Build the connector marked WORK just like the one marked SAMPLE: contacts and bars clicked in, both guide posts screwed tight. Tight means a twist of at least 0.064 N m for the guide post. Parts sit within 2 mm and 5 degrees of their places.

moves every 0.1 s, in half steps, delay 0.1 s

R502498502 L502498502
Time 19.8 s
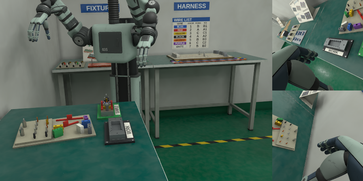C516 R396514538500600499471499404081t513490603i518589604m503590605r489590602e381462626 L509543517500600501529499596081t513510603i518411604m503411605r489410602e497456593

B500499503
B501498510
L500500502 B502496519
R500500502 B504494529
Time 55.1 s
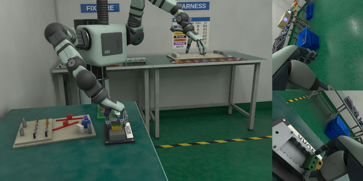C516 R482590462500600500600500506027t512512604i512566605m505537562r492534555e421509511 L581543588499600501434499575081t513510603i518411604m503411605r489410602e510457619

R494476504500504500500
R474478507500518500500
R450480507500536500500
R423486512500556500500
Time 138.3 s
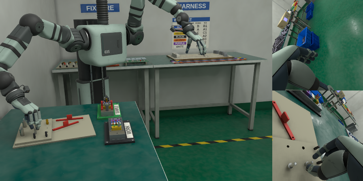C516 R406591462507600496588492453008t512525604i513554605m506537562r492534555e395499517 L581542588499600501434499575081t513510603i518411604m503411605r489410602e511457619

hold
R500498502
Rt500502500i500497500
Rt500504500i500496500
Ri500496500
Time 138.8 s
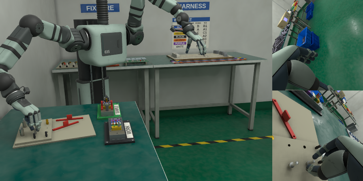C516 R406592462507600495588492453006t512526604i513552605m506537562r492534555e394500517 L581542588499600501434499575081t513510603i518411604m503411605r489410602e511457619

Rt500503500i500496500
Ri500498500
Rt501503499i501496499m500500499r500500499
Rt500499500i500499500m499500500r500500501
hold
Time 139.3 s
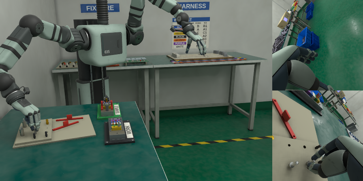C516 R406592462507600495588492453000t513530604i513548605m506537562r492534555e394500517 L581543588499600501434499575081t513510603i518411604m503411605r489410602e511457619

Rt500503500i500497499m500500499r500500499
Rm500500497r500500497
Ri501496499
Rt500503499m500500497r500500498
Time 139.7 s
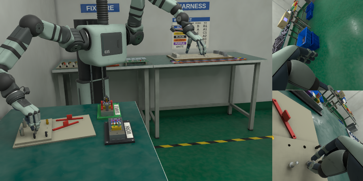C516 R406592462507600495588492453000t513530604i514546605m505537561r492534554e394500517 L581543588499600501434499575081t513510603i518411604m503411605r489410602e511457619

Rt500504499m500500497r500500498
Ri500496499
Rr500501498
Rt501504499
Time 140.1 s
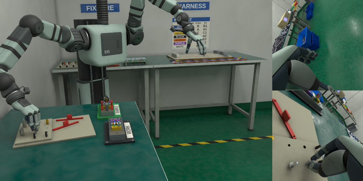C516 R406592462507600495588492453000t512531604i514546605m505537557r492534552e394500517 L581543588499600501434499575081t513510603i518411604m503411605r489410602e511457619

hold
R500496504
R500494504
R502488502
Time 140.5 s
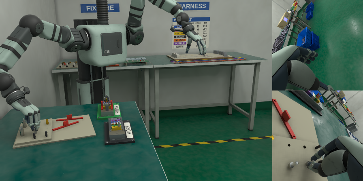C516 R406592462507600495588492453000t513531604i514546605m505537557r492535550e394500517 L581543588499600501434499575081t513510603i518411604m503411605r489410602e511457619

R502482502t500503499
R514478503
R536476502
R564476497r500500501
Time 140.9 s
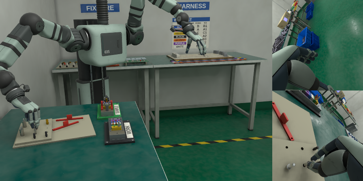C516 R407589462507600495588492453000t513531604i514546605m505537557r492535550e396498517 L581542588500600501434499575081t513510603i518411604m503411605r489410602e511457619

R590478495t501504499
R608480496t501505499
R612482496r500500499
R612484496
